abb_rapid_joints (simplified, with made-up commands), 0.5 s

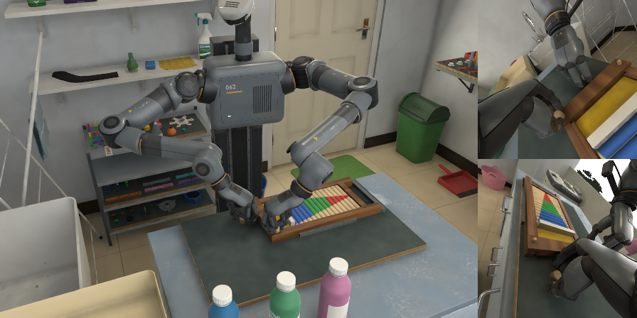R joints 33 70 -50 131 65 -49 4, 472 -114 914, 1 0 -100, 49 87 0, 30, tips 17 23 124, 26 70 125, 6 69 125, -13 41 67. L joints 86 42 -86 86 120 -46 -43, 583 -35 951, 1 -1 -100, 1 100 -1, 11, tips 16 -34 123, 25 -62 124, 6 -61 124, -14 -43 56. Torso joints 672. Base. Camera 1466 -336 1748, -84 18 -52, 23 97 -2
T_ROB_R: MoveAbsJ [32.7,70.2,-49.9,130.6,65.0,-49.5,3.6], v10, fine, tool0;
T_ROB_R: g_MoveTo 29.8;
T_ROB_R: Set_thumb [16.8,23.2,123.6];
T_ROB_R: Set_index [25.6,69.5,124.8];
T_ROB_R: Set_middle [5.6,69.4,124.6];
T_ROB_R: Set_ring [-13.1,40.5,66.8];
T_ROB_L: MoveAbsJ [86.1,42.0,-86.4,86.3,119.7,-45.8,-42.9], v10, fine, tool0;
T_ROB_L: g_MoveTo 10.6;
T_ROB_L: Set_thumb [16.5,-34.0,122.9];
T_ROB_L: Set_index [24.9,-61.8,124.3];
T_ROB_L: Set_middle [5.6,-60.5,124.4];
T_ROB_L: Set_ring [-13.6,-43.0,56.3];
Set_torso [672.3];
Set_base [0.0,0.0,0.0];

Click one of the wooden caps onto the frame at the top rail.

T_ROB_R: MoveAbsJ [32.5,70.1,-50.2,130.3,64.7,-49.4,3.4], v10, fine, tool0;
T_ROB_R: g_MoveTo 32.2;
T_ROB_R: Set_thumb [15.8,22.2,124.5];
T_ROB_R: Set_index [25.5,71.6,125.0];
T_ROB_R: Set_middle [5.6,70.2,124.7];
T_ROB_R: Set_ring [-13.2,40.5,66.9];
T_ROB_L: MoveAbsJ [86.2,42.2,-86.1,86.4,119.7,-46.2,-42.6], v10, fine, tool0;
T_ROB_L: g_MoveTo 17.3;
T_ROB_L: Set_thumb [16.3,-30.0,123.3];
T_ROB_L: Set_index [24.9,-64.6,124.4];
T_ROB_L: Set_middle [5.6,-63.4,124.7];
T_ROB_L: Set_ring [-13.4,-42.6,56.7];
